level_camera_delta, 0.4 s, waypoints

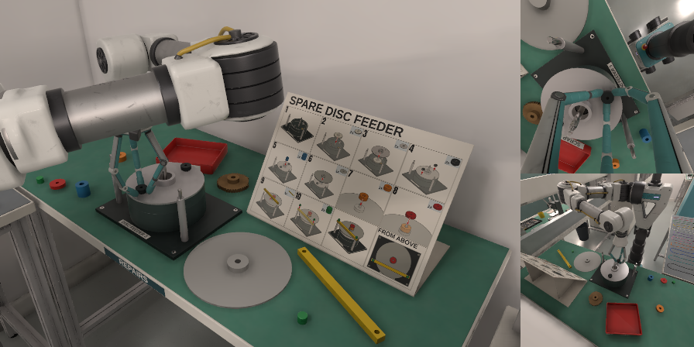R -258 526 820, 0 100 0, -99 0 17, 19, tips 0 -15 198, 14 8 199, -15 7 199. Base. Camera 627, 0 51 86, 100 0 0

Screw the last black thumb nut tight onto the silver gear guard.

R499498500500562500503t500498500i501500500m499500500 B499500500
